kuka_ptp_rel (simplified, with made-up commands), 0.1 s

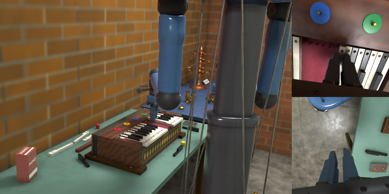R joints -20 -3 115 0 -111 34, 390 -102 186, 1 0 -100, 24 97 1, 15. L joints 4 -11 113 -2 -101 -125, 369 244 134, 2 3 -100, 86 -51 0, 10. Torso joints 785. Base. Camera -1197 371 677, 96 -5 -27, -4 -100 4

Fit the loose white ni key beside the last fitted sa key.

L: GRIP(25.3)
